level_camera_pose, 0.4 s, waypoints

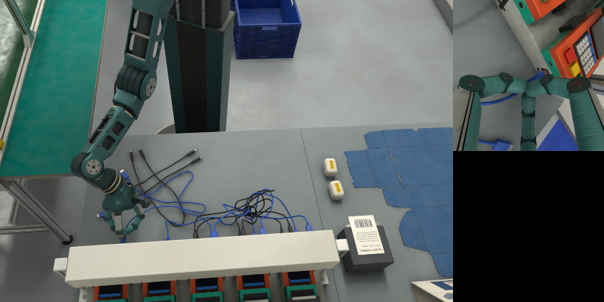R -250 1035 347, 6 78 -62, -83 -31 -46, 0, tips 0 -11 139, 4 2 136, -9 5 135. Base. Camera 1086, 4 85 52, 100 -4 0
R438759337506578438417469454000t500500500i500500500m500500500 B500500500

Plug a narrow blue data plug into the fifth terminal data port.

R438758334510582444422472444001t500507495i497498497m505497498
